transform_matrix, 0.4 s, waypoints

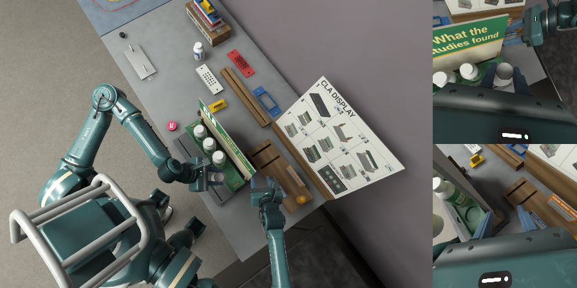R 471 -263 1003, 55 48 -68, 65 -76 -1, 52. L 370 -131 1106, 42 -56 -71, -79 -62 2, 35. Base. Camera 259 -211 2005, 22 17 -96, 59 -81 -1
right matrix: 0.521 0.651 0.552 0.471 0.440 -0.759 0.480 -0.263 0.731 -0.007 -0.682 1.003; gripper: 0.052
left matrix: 0.450 -0.787 0.422 0.370 -0.553 -0.616 -0.561 -0.131 0.701 0.019 -0.712 1.106; gripper: 0.035
base: 0.000 0.000 0.000

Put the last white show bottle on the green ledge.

right matrix: 0.522 0.651 0.551 0.471 0.439 -0.759 0.481 -0.262 0.731 -0.009 -0.682 1.003
left matrix: 0.151 -0.981 0.123 0.412 -0.690 -0.194 -0.698 -0.135 0.708 0.020 -0.706 1.076; gripper: 0.000
